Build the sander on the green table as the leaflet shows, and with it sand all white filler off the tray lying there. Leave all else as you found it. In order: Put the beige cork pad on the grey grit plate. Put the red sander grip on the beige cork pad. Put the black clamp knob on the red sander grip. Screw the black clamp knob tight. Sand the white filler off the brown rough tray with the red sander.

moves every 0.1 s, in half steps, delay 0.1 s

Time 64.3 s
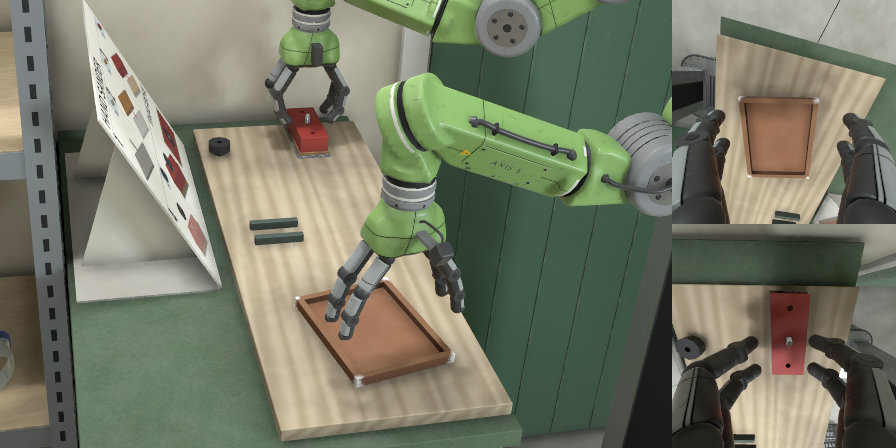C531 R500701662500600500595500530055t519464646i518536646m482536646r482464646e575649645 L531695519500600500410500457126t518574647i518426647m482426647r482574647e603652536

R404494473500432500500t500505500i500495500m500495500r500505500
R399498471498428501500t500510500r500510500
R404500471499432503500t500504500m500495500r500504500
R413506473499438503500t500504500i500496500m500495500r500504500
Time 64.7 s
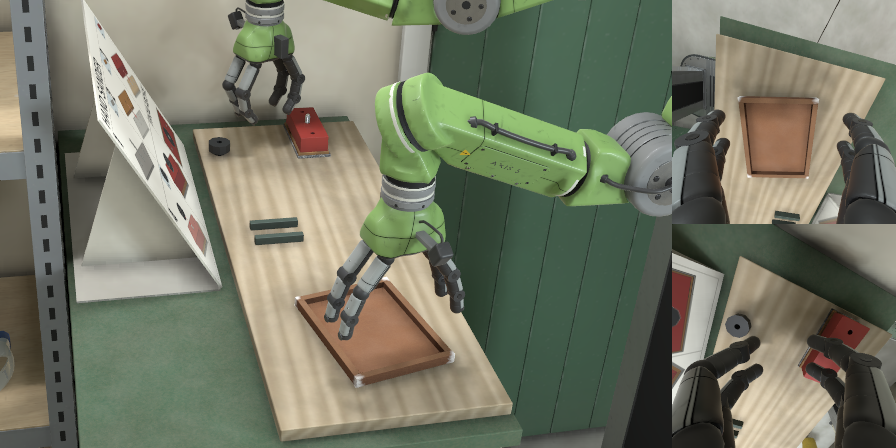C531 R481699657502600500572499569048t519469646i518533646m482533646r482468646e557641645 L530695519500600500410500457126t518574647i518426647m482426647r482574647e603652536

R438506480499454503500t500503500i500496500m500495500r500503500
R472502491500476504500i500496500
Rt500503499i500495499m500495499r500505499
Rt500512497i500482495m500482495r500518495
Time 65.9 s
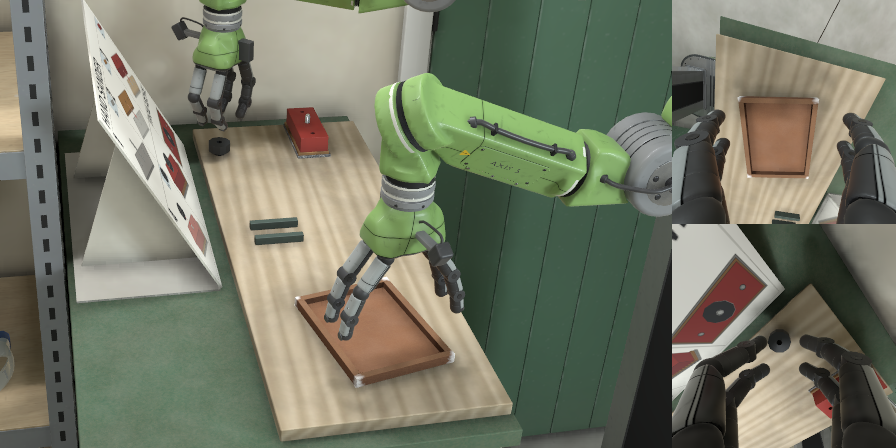C531 R468701653500600500546500589035t519474647i518526647m482526647r482474647e545634644 L530695519500600500410500457126t518574647i518426647m482426647r482574647e603652536

R495540494
R498534496
R501528497
R504518498
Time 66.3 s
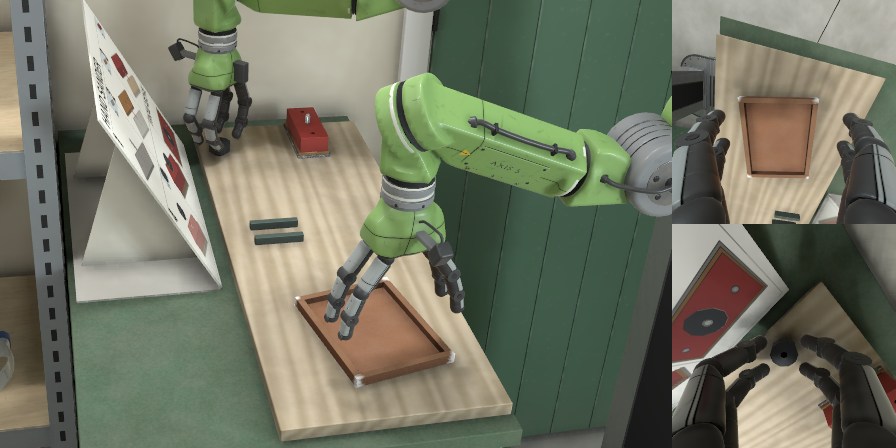C531 R466709652501600500549500587036t519474647i518526647m482526647r482474647e542634644 L530695519500600500410500457126t518574647i518426647m482426647r482574647e603652536

R504506500
hold
R504498498500502500500
hold
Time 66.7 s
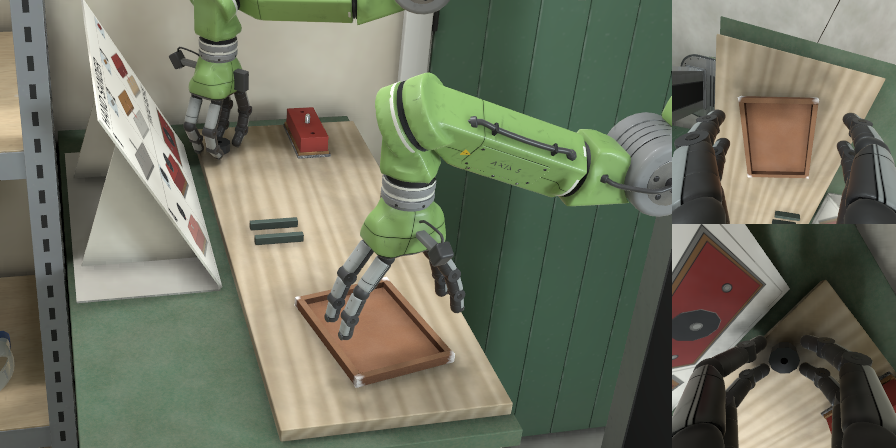C531 R466712652500600500549500587036t519474647i518526647m482526647r482474647e542635644 L530695519500600500410500457126t518574647i518426647m482426647r482574647e603652536

R502498499
hold
Rt500506500i500494500m500495500r500505500
hold
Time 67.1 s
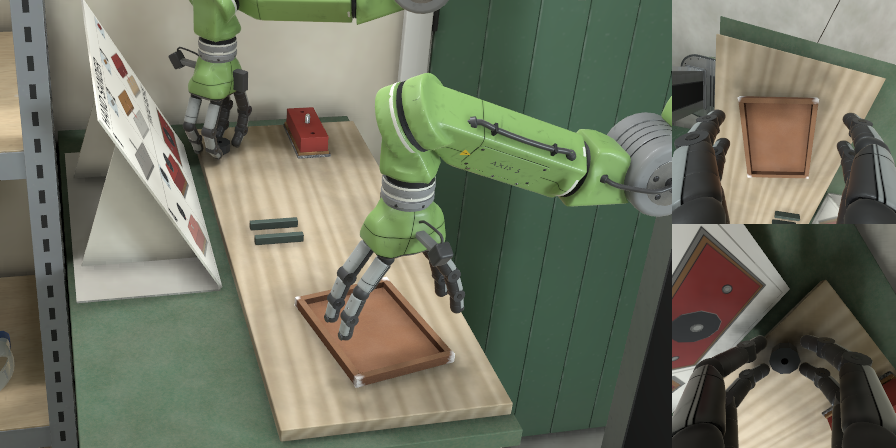C531 R466712652500600500550500587036t519474647i518526647m482526647r482474647e542635644 L530695519500600500410500457126t518574647i518426647m482426647r482574647e603652536

Rt500506500m500495500r500505500
Rt500506500i500494500m500495500r500505500
Rt500505500i500494500m500495500r500505500
Rt500505500i500494500m500495500r500505500
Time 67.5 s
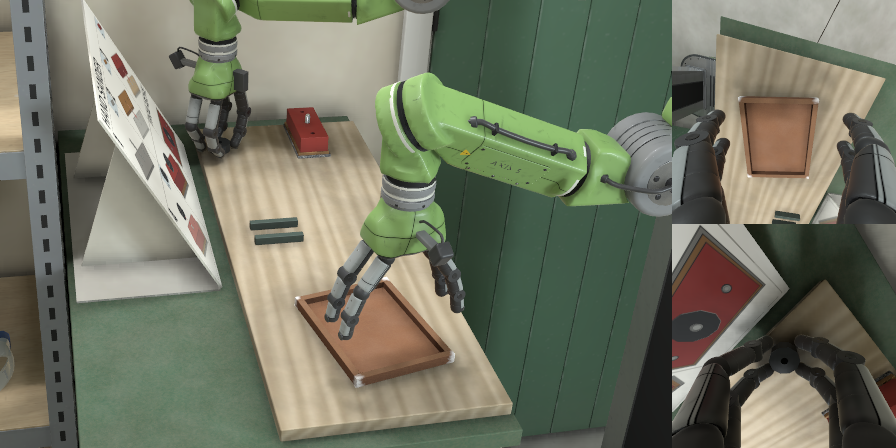C531 R466712652500600500550500587020t519483647i518519647m482520647r482481647e542635644 L530695519500600500410500457126t518574647i518426647m482426647r482574647e603652536

Rt500505500i500494500m500499500r500501500
Rt500505500i500494500
Rt500505500i500494500
Rt500506499i500494499
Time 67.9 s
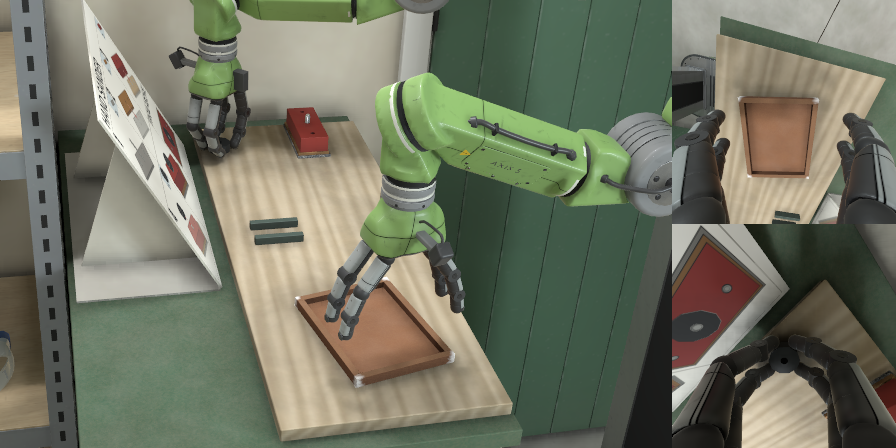C531 R466712652500600500550500587008t519488647i518512647m482519647r482481647e542635644 L530695519500600500410500457126t518574647i518426647m482426647r482574647e603652536

Rt500506499i500493499
Rt500504499i500495499m500498499r500502499
Rt500503498i500494497m500492497r500507497
Rt500505497i500490495m500487496r500512496
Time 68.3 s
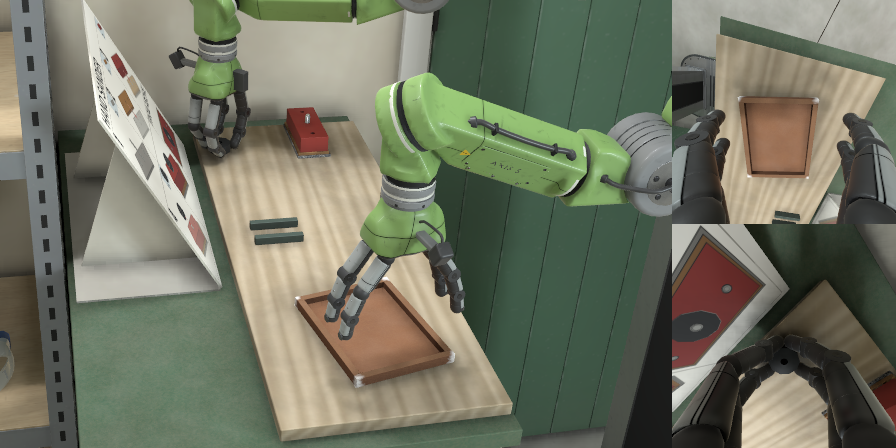C531 R466712652500600500550500587000t519493647i518508647m482519647r482481647e542635644 L530695519500600500410500457126t518574647i518426647m482426647r482574647e603652536

R502484499m500488496
R502458499t500502499i500495498m500492498r500508498
R504442500
R512442501t499502499m500492497r500509497
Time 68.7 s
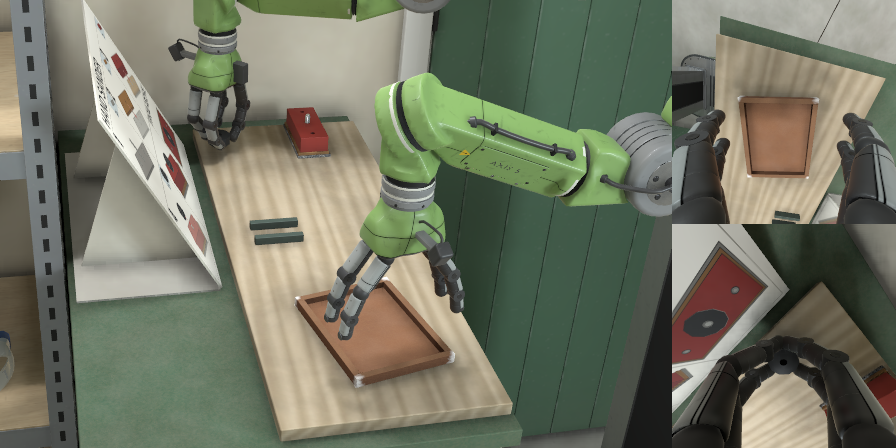C531 R466707652500600500550500587000t519495645i518504645m482518647r482481647e542634644 L530695519500600500410500457126t518574647i518426647m482426647r482574647e603652536

R530452508500498500500i500496498m500491497r500510497
R556464517500494500500t499503498i500495497m500490496r500511496
R581480523499490498500t500504498i500494497m500489496r500512496
R596490527499488498500
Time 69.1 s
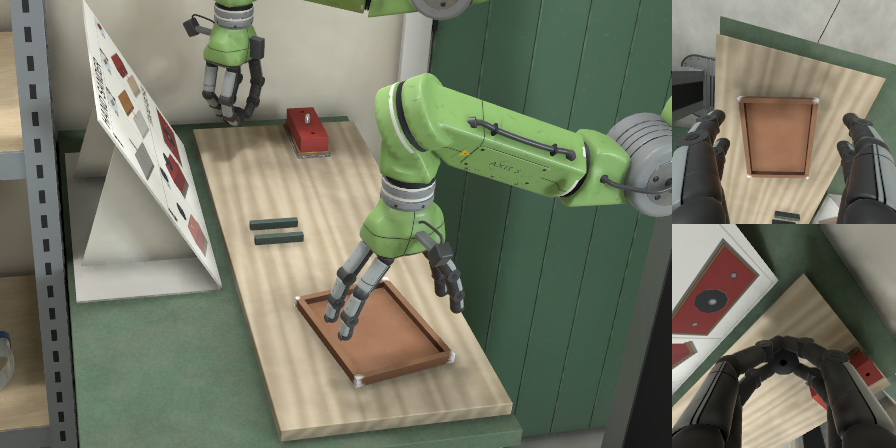C531 R474698654499600500547500588000t519494645i518504645m482517646r482481647e549637644 L530696519500600500410500457126t518574647i518426647m482426647r482574647e603652536

R603498528499488498500
R607500529501486497500
R607500529501486497500
R612500529501488497500
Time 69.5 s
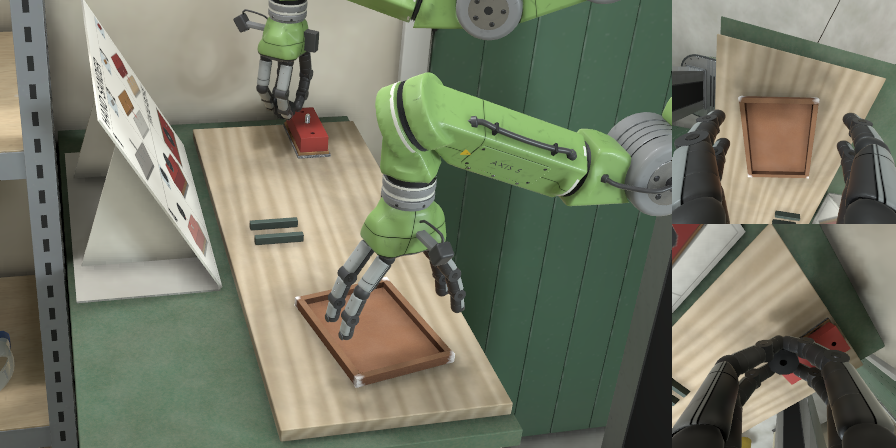C531 R494697660499600500539501592000t519495645i518504645m482517646r482481647e568644645 L531695519500600500410500457126t518574647i518426647m482426647r482574647e603652536

R591502523501490497500
R550502513
hold
R500500500t499502499i500496498m500491497r500510496
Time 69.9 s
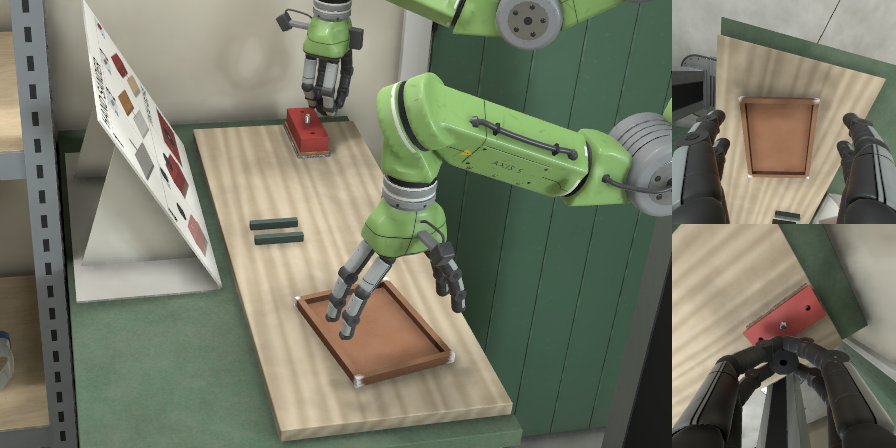C531 R509698664499600500534500594000t519495645i518504645m482517646r482481647e583646644 L531695519500600500410500457126t518574647i518426647m482426647r482574647e603652536

R500500500499500498500t499501500i500498499m500493498r500509497
hold
Ri500497499
hold
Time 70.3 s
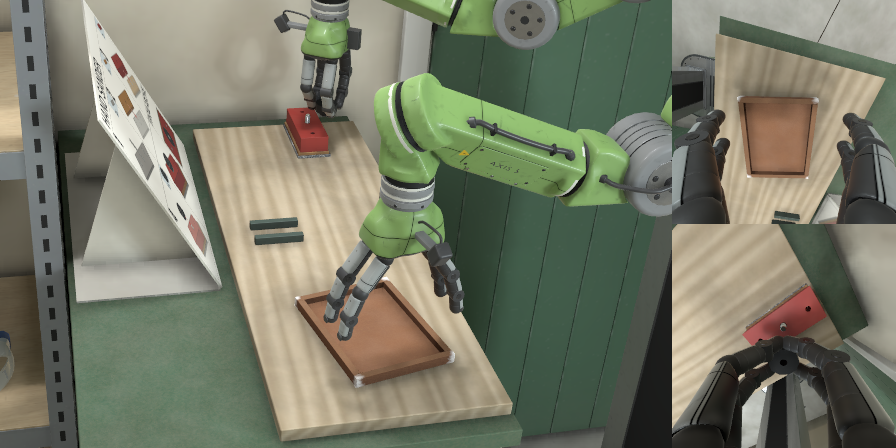C531 R508698664500600500534500594000t519494645i518505645m482518647r482481647e582646644 L530696519500600500410500457126t518574647i518426647m482426647r482574647e603652536

hold
hold
hold
hold
